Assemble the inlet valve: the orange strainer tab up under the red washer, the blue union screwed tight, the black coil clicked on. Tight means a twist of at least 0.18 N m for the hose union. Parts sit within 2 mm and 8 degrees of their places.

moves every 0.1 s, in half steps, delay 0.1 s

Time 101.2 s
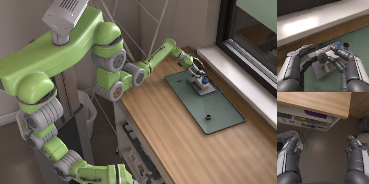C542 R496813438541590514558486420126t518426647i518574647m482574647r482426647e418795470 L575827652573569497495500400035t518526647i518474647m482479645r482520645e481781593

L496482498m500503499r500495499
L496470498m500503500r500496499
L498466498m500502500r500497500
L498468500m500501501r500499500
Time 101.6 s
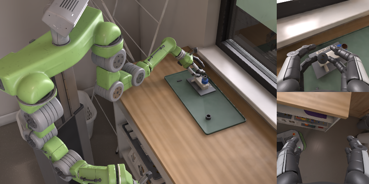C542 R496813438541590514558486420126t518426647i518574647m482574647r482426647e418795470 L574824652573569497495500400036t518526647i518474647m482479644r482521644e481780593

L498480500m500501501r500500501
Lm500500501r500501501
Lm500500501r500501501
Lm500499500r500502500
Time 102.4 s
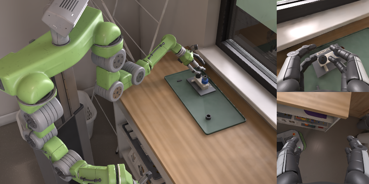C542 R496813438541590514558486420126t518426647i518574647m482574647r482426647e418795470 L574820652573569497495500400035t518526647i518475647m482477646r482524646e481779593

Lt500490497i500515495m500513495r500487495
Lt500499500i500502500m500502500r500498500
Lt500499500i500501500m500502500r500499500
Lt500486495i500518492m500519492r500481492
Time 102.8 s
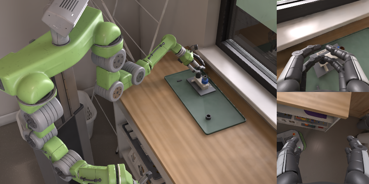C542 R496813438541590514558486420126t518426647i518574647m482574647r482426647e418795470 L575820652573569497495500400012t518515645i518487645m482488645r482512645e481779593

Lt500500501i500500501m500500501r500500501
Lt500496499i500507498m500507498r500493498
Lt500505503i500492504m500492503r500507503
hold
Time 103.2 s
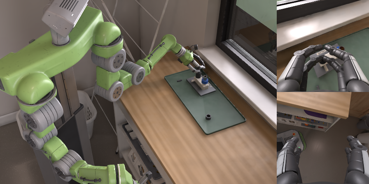C542 R496813438541590514558486420126t518426647i518574647m482574647r482426647e418795470 L575820652573569497495500400002t518511645i518492644m482493645r482508645e481779593

L496504498m500494502
L496512498
L496518498t500501500
L498520500
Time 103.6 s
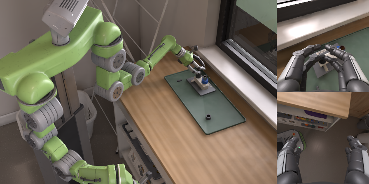C542 R496813438541590514558486420126t518426647i518574647m482574647r482426647e418795470 L575821652573568497495500400010t518513647i518487646m482487646r482513646e481779593

L496528500
L496534500498500502500
L498538500m500498501
L498540500r500500501
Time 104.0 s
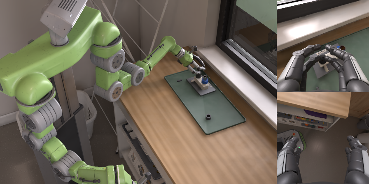C542 R496813437541590514558486420126t518426647i518574647m482574647r482426647e418795470 L574821652574567497496501400010t518514647i518487646m482488646r482514646e481780593

hold
L498536498
L498526498r500500502
L498512498m500497502
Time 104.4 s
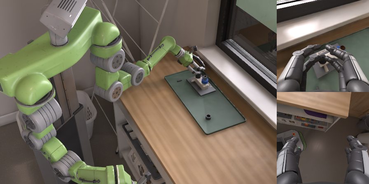C542 R496813437541590514558486420126t518426647i518574647m482574647r482426647e418795470 L574821652574567497496501400010t518514647i518487646m482487646r482513646e481780593

L498500500
L498490500
L498488500
Lm500499500
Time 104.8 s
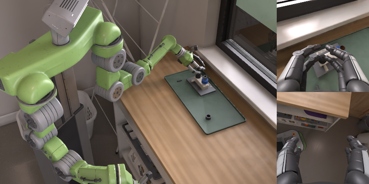C542 R496813438541590514558486420126t518426647i518574647m482574647r482426647e418795470 L574821652573569497496500400010t518514647i518487646m482486647r482513647e481779593

Lm500501499r500500499
hold
Lt500502500i500497500m500499499r500502499
Lt500508500i500491500m500493500r500508500
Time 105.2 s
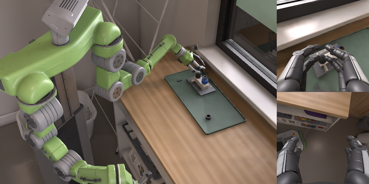C542 R496813438541590514558486420126t518426647i518574647m482574647r482426647e418795470 L574820651573569497495500400011t518514647i518487646m482486647r482513647e481779593

Lt500512500i500487500m500488500r500512500
hold
Lr500507500
hold
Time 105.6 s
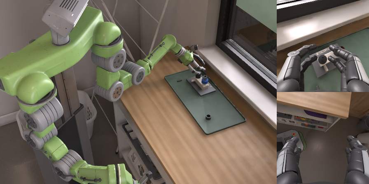C542 R496813438541590514558486420126t518426647i518574647m482574647r482426647e418795470 L574820652573569497495500400034t518525647i518475647m482476647r482524647e481779593

L498500500
L498512500
L498526500
L496532498
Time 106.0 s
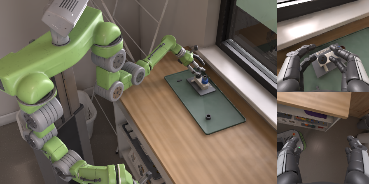C542 R496813438541590514558486420126t518426647i518574647m482574647r482426647e418795470 L574822652573569497495500400036t518526647i518474647m482474647r482526647e481779593

L496528498
L498516500
hold
hold
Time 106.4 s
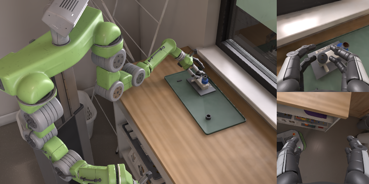C542 R496813438541590514558486420126t518426647i518574647m482574647r482426647e418795470 L575827652573569496495500400036t518526647i518474647m482474647r482526647e481781593

hold
Lt500495500i500505500m500505500r500495500
hold
Lt500495500i500505500m500505500r500495500
Lt500496500i500505500m500505500r500495500
Lt500491497i500513495m500514495r500486495
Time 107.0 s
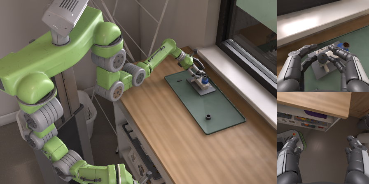C542 R496813438541590514558486420126t518426647i518574647m482574647r482426647e418795470 L575827652573569497495500400028t518522647i518477647m482477647r482522647e481781593

Lt500480491i500529487m500531486r500470486
L496496500t500475486i500535479m500540477r500461477
L496492500t500507503i500491504m500502500r500499500
L496490500
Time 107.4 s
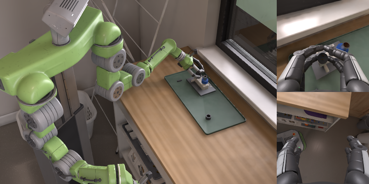C542 R496813438541590514558486420126t518426647i518574647m482574647r482426647e418795470 L575827652573569497496500400000t518507641i518497639m482480646r482519646e481781593

L496488498t500511505i500484507r500499501
L496490498m500503500r500497500
Li500497501m500504500r500496500
Lm500505499r500495499
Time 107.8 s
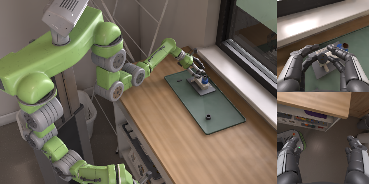C542 R496813438541590514558486420126t518426647i518574647m482574647r482426647e418795470 L574826652573569497496500400019t518518646i518483646m482479647r482521647e481781593

L498498500m500506498
Lm500506498
Lt500506500i500495500m500500498r500501498
Lt500511500i500489500m500493498r500508498
Lt500511500i500489500m500491498r500510498
Lm500491500r500509500
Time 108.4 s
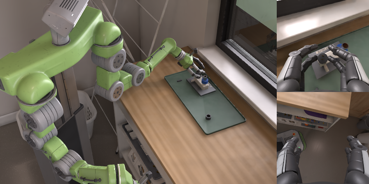C542 R496813438541590514558486420126t518426647i518574647m482574647r482426647e418795470 L575826652573569497495500400031t518524647i518477647m482477646r482522646e481781593

Lm500495501r500505501
hold
L496488500
L496472500r500499500
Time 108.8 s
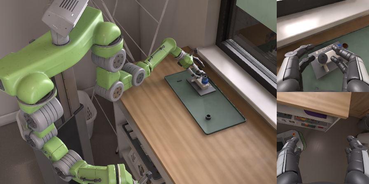C542 R496813438541590514558486420126t518426647i518574647m482574647r482426647e418795470 L574826652573569497495500400045t518531647i518470647m482469646r482531647e481781593

L490452500
L476438499
L460430501
L446426502
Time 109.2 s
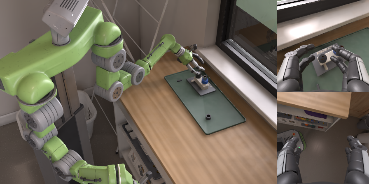C542 R496813438541590514558486420126t518426647i518574647m482574647r482426647e418795470 L573818652573569497496500400045t518531647i518470647m482469647r482531647e480778593

Re500498500 L440428502e476494491
L442436500500500500500
L452448501
L464460501
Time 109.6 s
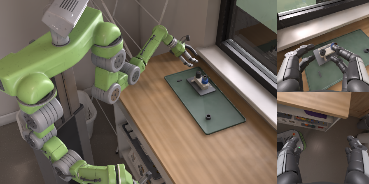C542 R496813438541590514558486420126t518426647i518574647m482574647r482426647e418795470 L562804652573568497496500400045t518531647i518470647m482469647r482530647e475776590

L478476501
L488488500
L496496500
hold
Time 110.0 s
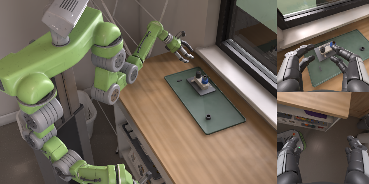C542 R496813438541590514558486420126t518426647i518574647m482574647r482426647e418795470 L557798652573568497496500400045t518531647i518470647m482469647r482530647e473774590

hold
hold
hold
hold
